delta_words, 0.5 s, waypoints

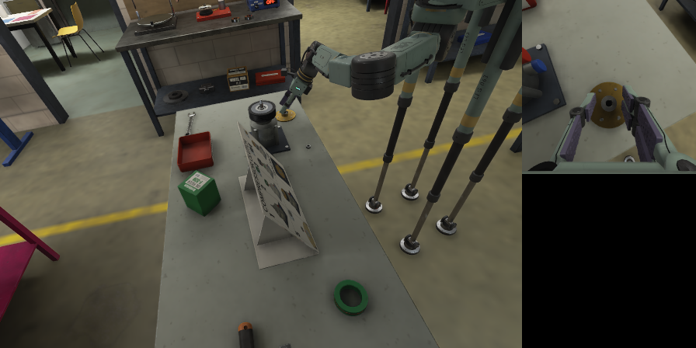R 29 591 1001, -52 84 14, 27 0 96, 43. Base. Camera 638, -8 69 72, 99 11 0

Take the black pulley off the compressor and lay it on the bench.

R left 10 up 108 near 21 tipnear 1 ccw 7 tipright 10 open 52 B500500500
